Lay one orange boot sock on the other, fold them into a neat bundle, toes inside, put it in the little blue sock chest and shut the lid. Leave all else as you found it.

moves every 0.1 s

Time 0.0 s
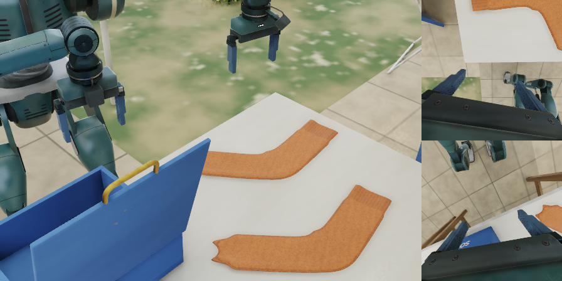C539 R437668467499600500586500551110e367621441 L526665533500600500414500449110e502623603

hold
R500498500 L500498500
R500493500e500493500 L500493500e500493500
R500485500e500485500 L500485500e500484500
R500478500e500478500 L500478500e500478500
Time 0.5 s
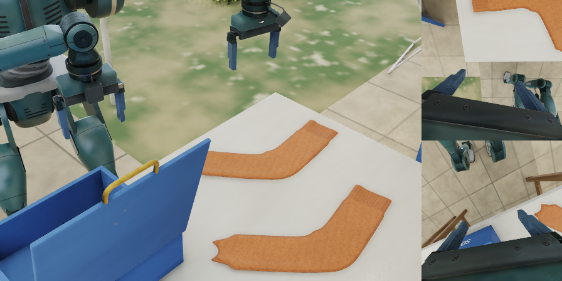C539 R437664467499600500586500551110e367618441 L526661533500600500414500449110e502620603

R500474500e500475500 L500474500e500477499
R500474500e500476500 L500474500e500478499
R500476500e500478500 L500476500e500478500
R500478500e500479500 L500478500e500478500
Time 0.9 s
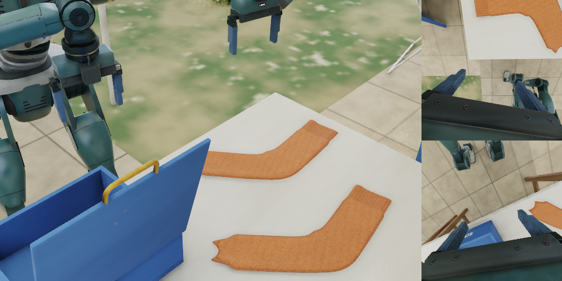C539 R437654467499600500586500551110e367608441 L526651533500600500414500449110e502610603

R500479500e500478500 L500479500e500478500
R500479500e500478500 L500479500e500478500
R500479500e500478500 L500479500e500478500
R500478500e500478500 L500478500e500478500
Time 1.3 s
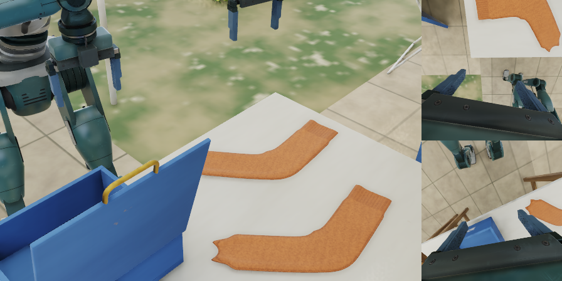C539 R437645467499600500586500551110e367599441 L526642533500600500414500449110e502601603

R500478500e500478500 L500478500e500478500
R500481500e500480500 L500481500e500479500
R500488500e500485500 L500488500e500482501
L500495500
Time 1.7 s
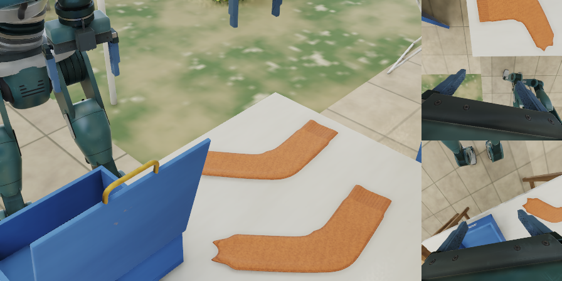C539 R437637467499600500586500551110e367591441 L526634533500600500414500449110e502592603

hold
R500500500
hold
hold
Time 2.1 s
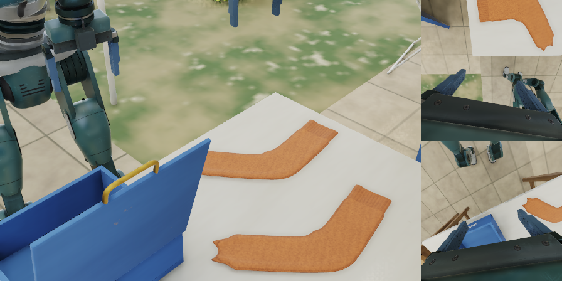C539 R437637467499600500586500551110e367590441 L526634533500600500414500449110e502592603

hold
B504503501
B509508503
B516514505
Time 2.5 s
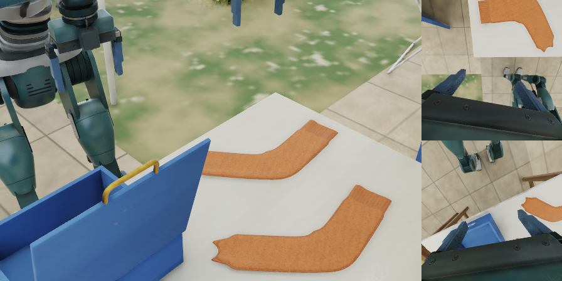C539 R440637466500600500586500551110e369590440 L529634533500600500414500449110e503592603

B521519507
B527524508
B532528510
B536532511
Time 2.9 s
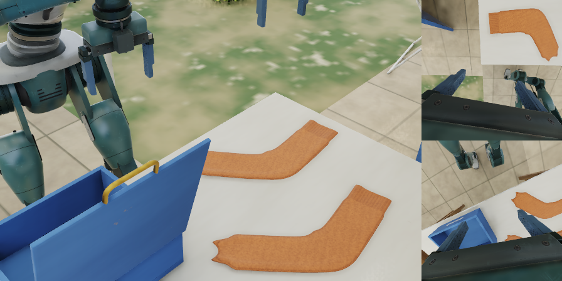C539 R457637463500600500584500554110e385590436 L544634532500600500416500446110e516592601

B539534512
B542537513
B544538514
B544539514
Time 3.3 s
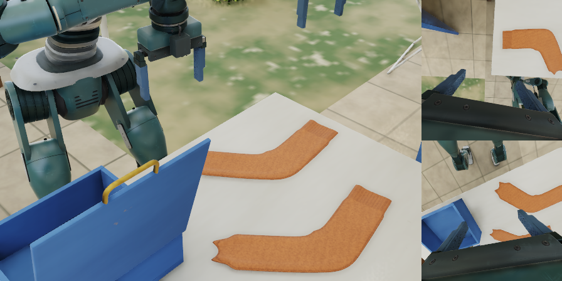C539 R483637459499600500582500557110e412590429 L567634532500600500418500443110e536592600

B543538514
B542537513
B540535512
B537533511
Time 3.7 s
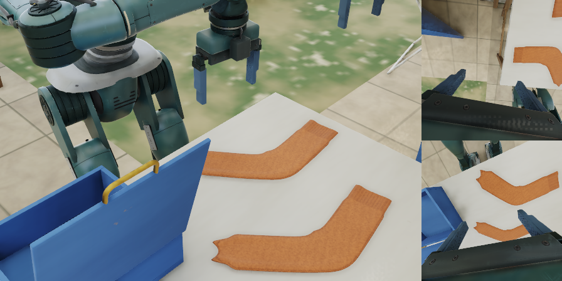C539 R509637456499600500580500560110e439590424 L590634532500600500420500440110e556592599

B533530511
B529526510
B524521508
B518515505
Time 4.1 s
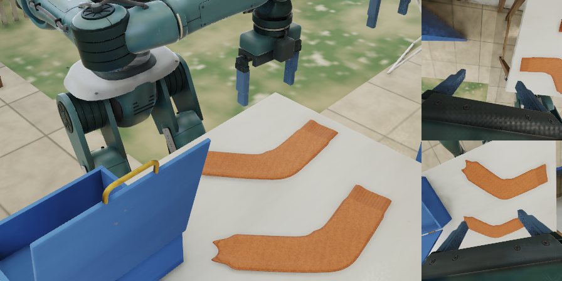C539 R526637455499600500579501562110e458590421 L606634533499600500421500438110e571592599

B511510503
B505505502
hold
hold
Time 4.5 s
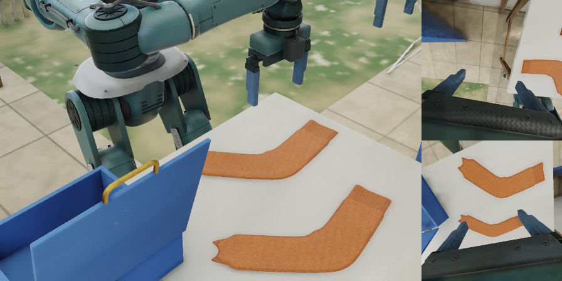C539 R529637455499600500578500562110e463590420 L608634533500600500422500438110e574592599

hold
hold
hold
R499506495500502500486 L498504494500499500492
R498514489500506500472 L496508485500499500484
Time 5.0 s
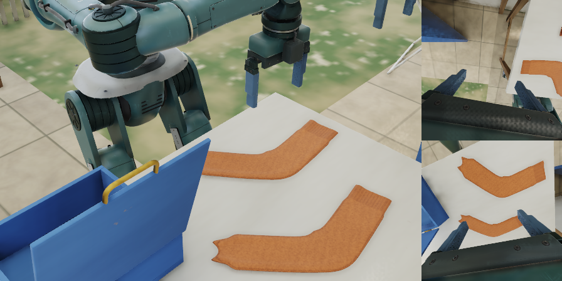C539 R529638454499600500579501561104e463591420 L607635532500600500422500437103e574591599

R496525480500510499500 L493515473500498501500
R495534473501513498469 L491521464499497501487
R493540468501515498500 L489525459499496500500
R493542467500517498473 L488526456499496500492
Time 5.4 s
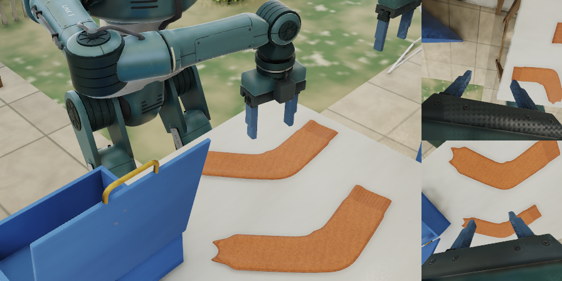C539 R526653443502600501590498544068e456598416 L603644516499600500425499434081e579587590

R494542466500517499500 L488526455499496501500
R494543466500517499477 L489526455499496501492e513488460
R493543465500517498500 L489526455499497501500
R493542466500517498488 L489525455499496500493
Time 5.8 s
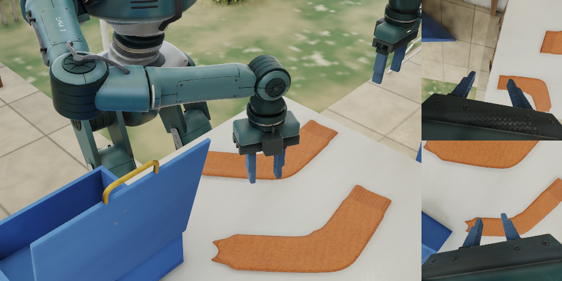C539 R523671429504600500598496521036e449607413 L598655497498600499429498430065e585582572

R493541467501516498500 L489526455499496500500
R494537470501515498500 L489526454498496500492
R496529477500512499500 L489526454498496501500
R497519485500508499500 L489526454499496501492
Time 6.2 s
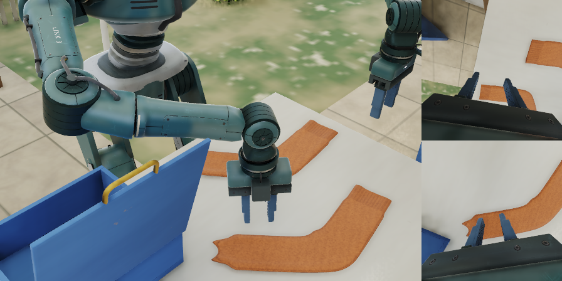C539 R521685418505600500600495501034e444614413 L593666479497600498433496426050e586585553

R499509493 L490526454499496500500e496511450
L490525454499497500492e493513453
L489525454498497500500e490516454
L490526455498496500496e487519455
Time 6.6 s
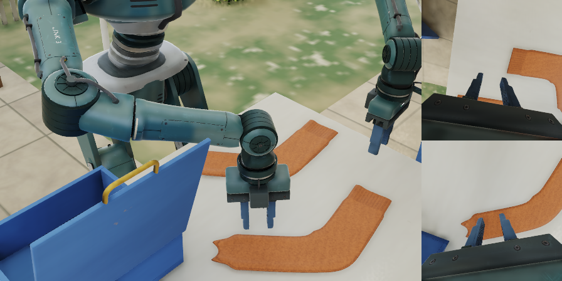C539 R520687417506600500600494499034e444614414 L588677460496600496437495423034e583590532

L491525456499496500500e483522456
L491522459499497500500e481521458
L492517468499498500500
R500500500 L496511479499498499500
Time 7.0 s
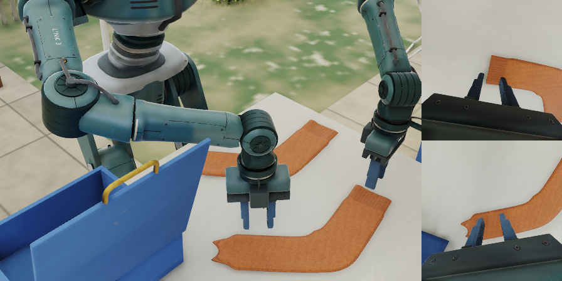C539 R520686417506600500600494499034e443615414 L584686445496600496440494420034e576599516

L499505490
L500502496
hold
hold
L500501501
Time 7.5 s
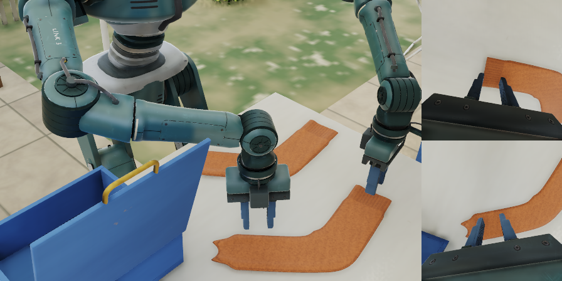C539 R520686417506600500600494499034e444615414 L584687443497600495441494420034e574601513

L502509503
L503517505
L502518505500501501500
L501513503
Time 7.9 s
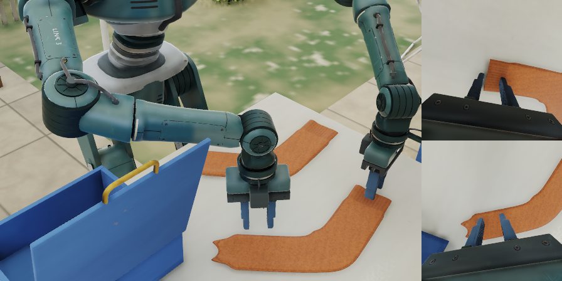C539 R520687417506600500600494500034e444615414 L584692445496600496440494420034e574604514

L501508501
L500505500
L500503500
L500503500
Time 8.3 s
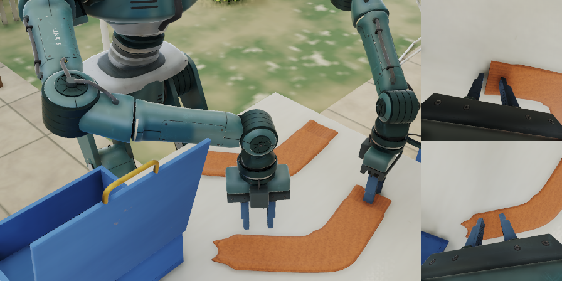C539 R520687417506600500600494500034e444615414 L585695445496600495440494420034e573606513

L500503500
L500504499
hold
hold
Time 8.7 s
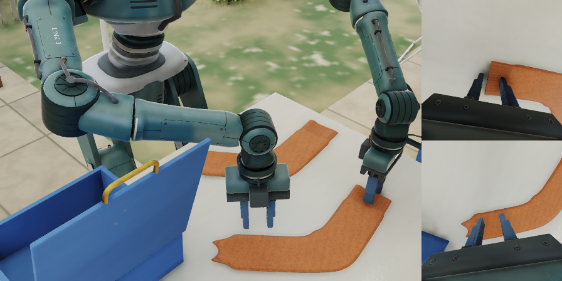C539 R520686417506600500600494500034e444615414 L585695445496600496440494420034e573606513

hold
L500503500
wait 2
L499503499499500500491
L499503498
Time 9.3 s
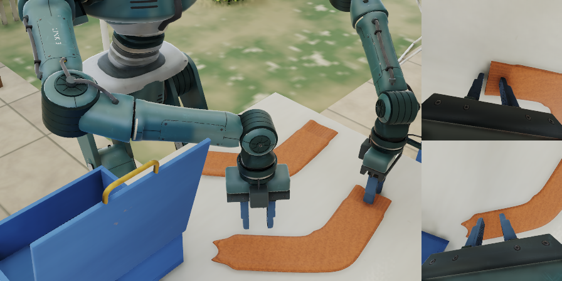C539 R520686417506600500600494500034e444615414 L585695445497600495440494420030e573606513

L497503496500500500487
L496503495
L497503497500500500491
L496503497
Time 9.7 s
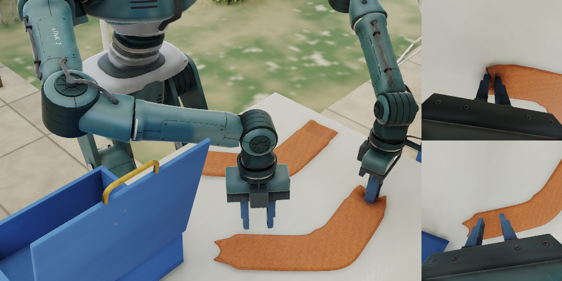C539 R520686417506600500600494499034e444615414 L583695443497600495440494420009e572606512

L497503497
L497504497500500500495
L497504498
L498504499
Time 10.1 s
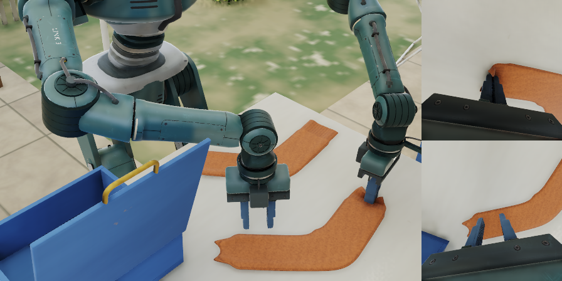C539 R520686417506600500600494500034e444615414 L583695442497600494441494420003e572607511

hold
hold
hold
L501499502
L503497505501500500500
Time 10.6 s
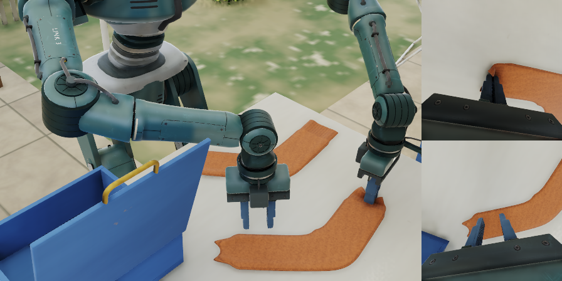C539 R520686417506600500600494499034e444615414 L583695442497600494441494420003e572607511

L509494510502499500500
L513491514503499499500
L518492518502499499500
L520496520502499499500
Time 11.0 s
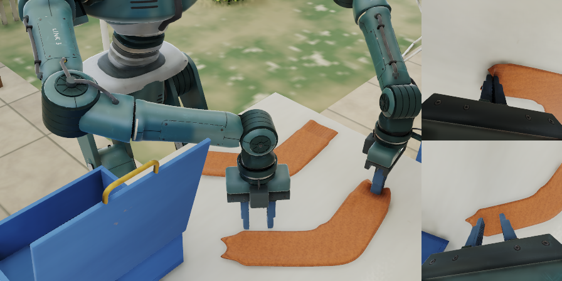C539 R520686417506600500600494499034e444615414 L588692447498600497441496419003e575604515

L520499520502499499500
L519499518503499499500
L515500515502499499500
L510500510501499499500
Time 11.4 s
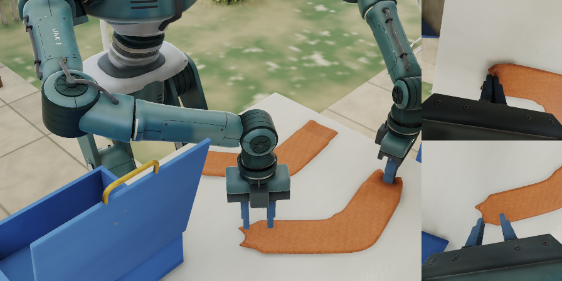C539 R520686417506600500600494499034e444615414 L596691455499600500443500418003e577604520

L505500505501499499500e501497501
Le499496498
hold
hold
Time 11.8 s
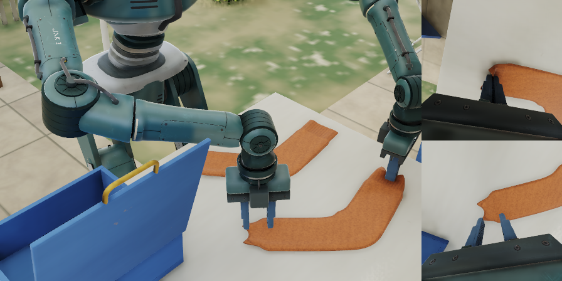C539 R520686417506600500600494499034e444615414 L597691456500600501443501418003e578603520

R500501501
R498509503
R497517505499499500500
R497519505
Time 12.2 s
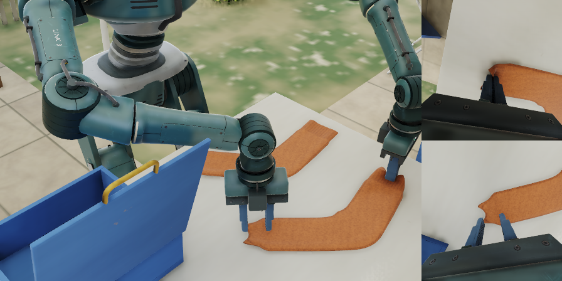C539 R520690418506600500600494500034e443616414 L597691456500600501443501418003e578603520

R498514504500499500500
R499509502
R500505501
R500504500
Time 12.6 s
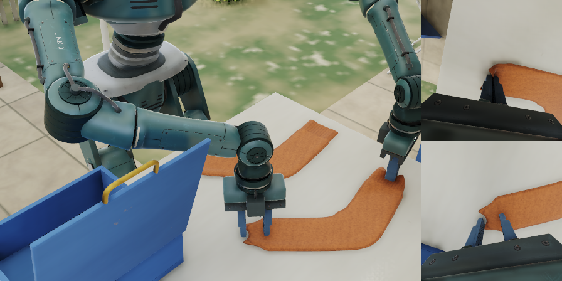C539 R519694419506600500600494501034e444618415 L597691456500600501443501418003e578603520

R499504500
R500504500
R500503500
R500504500
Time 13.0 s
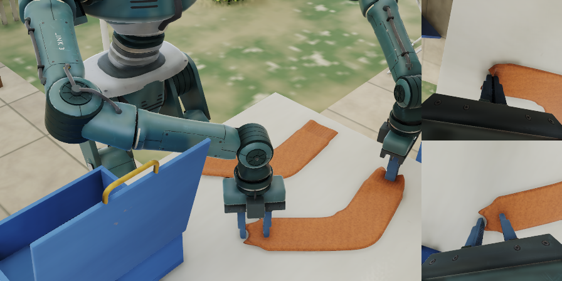C539 R519695419506600500600494501034e444619415 L597691456500600501443501418003e578603520

L500501500
hold
R500503500
R500503500500500500500
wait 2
R501503500500500500490
R503503500
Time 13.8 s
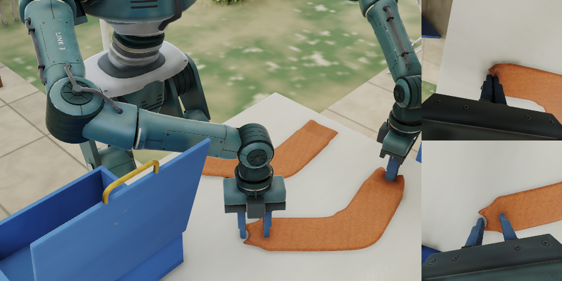C539 R519695419505600500600495501033e444619415 L597691456500600501443501418003e578603520

R505503500500500499490
R505503500500500500492
R505503500500500500490
R504503500500500500493
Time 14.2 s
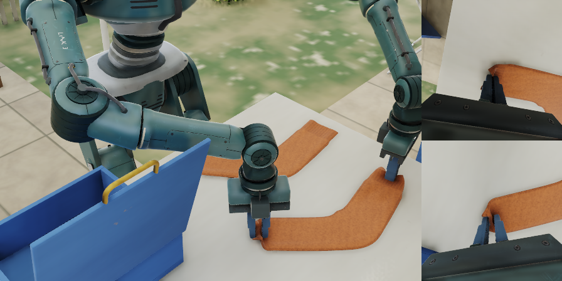C539 R521695419506600500600494501013e446619416 L597691456500600501443501418003e578603520

R504503500500500500494
R503503500
R502503500
R501503500500500500495
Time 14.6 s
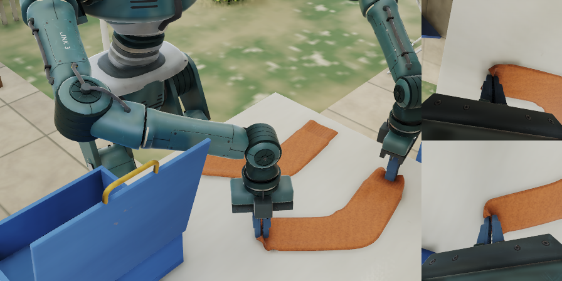C539 R523695419506600500600494501004e447619416 L597691456500600501443501418003e578603520

R501503500
hold
hold
R499499502 L499496501
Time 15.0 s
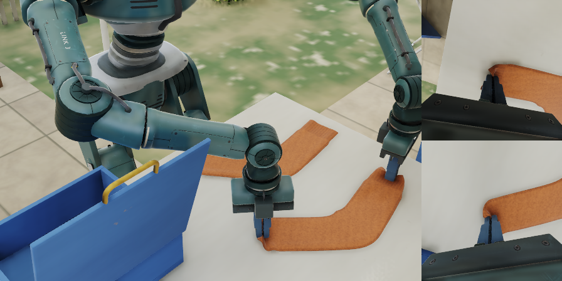C539 R523695419506600500600494501003e447619416 L597691456500600501443501418003e578603520

R497493503500501501500 L498491502500501500500
R495482505500502501500 L496483504
R493473508500502501500 L494477506500502500500
R491468510500502502500 L492473507500502500500
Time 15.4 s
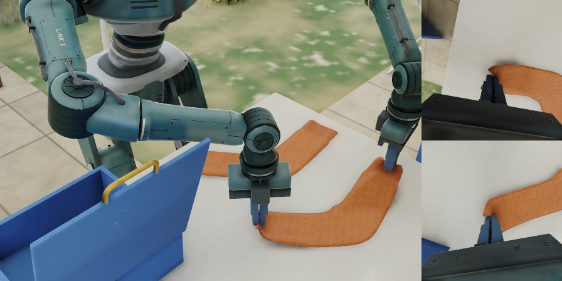C539 R521687422505600499600495499003e445616415 L595683458500600500442500419003e580598524

R490468511501503502500 L490473508500502500500
R487470514501503502500e495492495 L487474510500502501500e506480516
R483473518500503502500e488489493 L485476513500502501500e506479517
R480476522500503501500e487487493 L482478516500502500500
